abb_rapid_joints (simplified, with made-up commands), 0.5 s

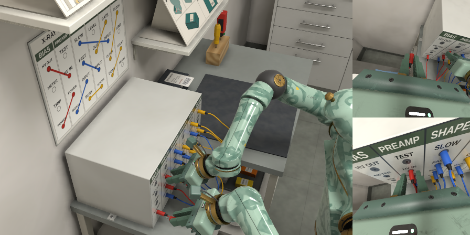R joints 136 -9 -116 81 -131 86 -101, 636 65 987, 76 -13 -64, -17 -99 -1, 26. L joints 148 65 -111 124 -127 75 -146, 575 268 1069, 76 -11 -64, -15 -99 -1, 12. Torso joints 191. Base. Camera 445 831 1891, 17 -74 -65, -97 -23 0
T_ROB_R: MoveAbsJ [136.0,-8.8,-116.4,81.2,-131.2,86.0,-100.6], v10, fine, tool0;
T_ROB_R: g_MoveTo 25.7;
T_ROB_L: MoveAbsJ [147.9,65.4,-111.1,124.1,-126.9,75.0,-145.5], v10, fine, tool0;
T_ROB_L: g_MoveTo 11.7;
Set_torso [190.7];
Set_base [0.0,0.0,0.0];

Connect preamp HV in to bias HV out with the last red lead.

T_ROB_R: MoveAbsJ [143.5,-4.2,-111.8,93.4,-130.0,92.5,-99.2], v150, fine, tool0;
T_ROB_L: MoveAbsJ [146.4,62.0,-110.6,124.4,-128.8,75.1,-141.2], v40, fine, tool0;
T_ROB_L: g_MoveTo 0.0;
Set_base [0.1,0.1,0.0];
